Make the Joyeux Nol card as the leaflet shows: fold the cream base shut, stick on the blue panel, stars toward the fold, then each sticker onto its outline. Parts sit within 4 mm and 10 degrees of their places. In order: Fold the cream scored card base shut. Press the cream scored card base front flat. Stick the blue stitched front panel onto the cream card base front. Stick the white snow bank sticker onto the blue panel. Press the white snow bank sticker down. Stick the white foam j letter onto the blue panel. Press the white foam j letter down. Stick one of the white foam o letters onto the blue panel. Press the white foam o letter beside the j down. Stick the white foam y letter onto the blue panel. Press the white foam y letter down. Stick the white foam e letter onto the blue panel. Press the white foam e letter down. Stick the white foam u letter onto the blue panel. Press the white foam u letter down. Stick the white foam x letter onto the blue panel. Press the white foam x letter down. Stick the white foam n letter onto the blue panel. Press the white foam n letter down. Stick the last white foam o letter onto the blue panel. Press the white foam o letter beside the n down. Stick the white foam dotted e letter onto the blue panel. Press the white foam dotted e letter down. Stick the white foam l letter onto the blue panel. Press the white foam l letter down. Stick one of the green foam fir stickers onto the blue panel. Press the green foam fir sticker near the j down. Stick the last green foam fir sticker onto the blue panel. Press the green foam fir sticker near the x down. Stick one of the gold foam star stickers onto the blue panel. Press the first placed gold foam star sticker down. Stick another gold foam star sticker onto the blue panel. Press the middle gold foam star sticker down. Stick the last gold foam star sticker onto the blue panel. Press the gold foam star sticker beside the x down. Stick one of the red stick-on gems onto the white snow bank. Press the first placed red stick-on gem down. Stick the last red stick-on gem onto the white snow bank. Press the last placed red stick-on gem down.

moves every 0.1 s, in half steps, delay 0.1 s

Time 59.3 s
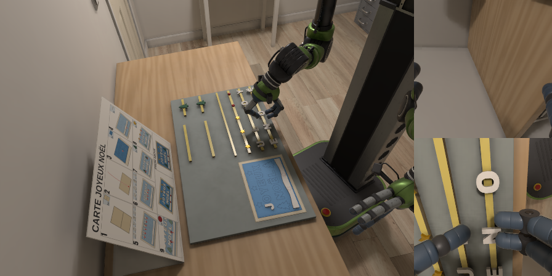C549 R532683430497600499598503518023t500479629i512519630m488519630e593662499 L571658317415534460531594515126t500575645i512426647m488426647e647662406

R501512550
R501508530
hold
hold
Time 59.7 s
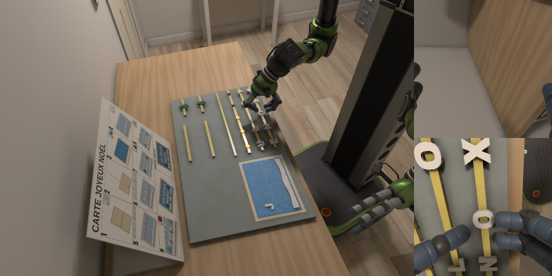C549 R532685439497600499598503518023t500479629i512519630m488519630e598661507 L571658317415534459531594515126t500575645i512426647m488426647e647662406

hold
R502508501500498500500
R502516501
R502520501
R502516501
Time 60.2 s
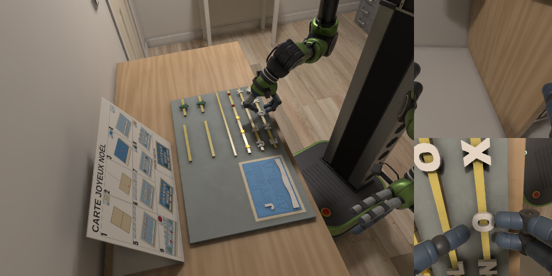C549 R532686439497600499598503519023t500479629i512519630m488519630e599661508 L571658317415534459531594515126t500575645i512426647m488426647e647662406

R502510501
hold
hold
R502500501
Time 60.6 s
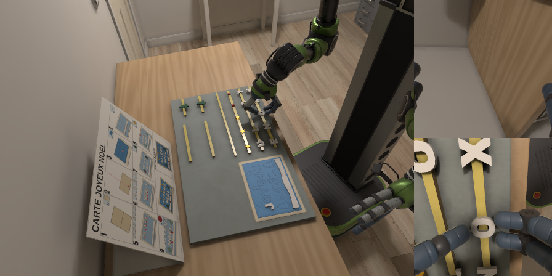C549 R532688439497600499598503519023t500479629i512519630m488519630e599661508 L571658317415534459531594515126t500575645i512426647m488426647e647662406

hold
Rt500504500i500496500m500496500
Rt500505500i500495500m500495500
Rt500505500
Rt500505500i500495500m500495500
Rt500501499i500500499m500499499
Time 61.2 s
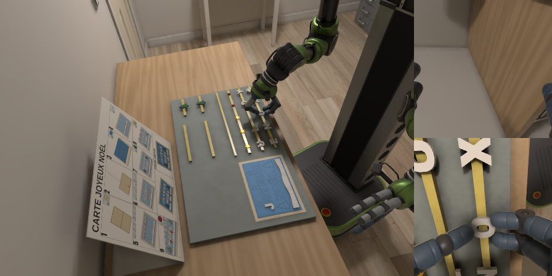C549 R532688439497600499598503519015t500484630i512515630m488516631e600661508 L571658317415534459531594515126t500575645i512426647m488426647e647662406

Ri500500499
Rt500502499i500498499m500497499
hold
R502498501
